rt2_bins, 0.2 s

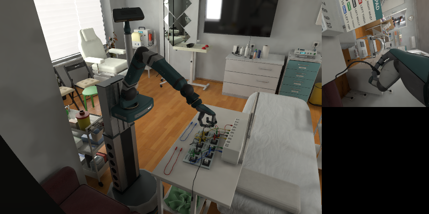R 695 -64 1248, 26 -42 -87, 89 46 5, 1, tips 18 35 106, 19 57 107, 7 45 63. Base. Camera 1026 -962 1915, -51 71 -49, 82 57 -3

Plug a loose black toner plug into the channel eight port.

0 119 131 155 124 124 131 255 128 128 128 128 129 128 128 128 128 128 128 128
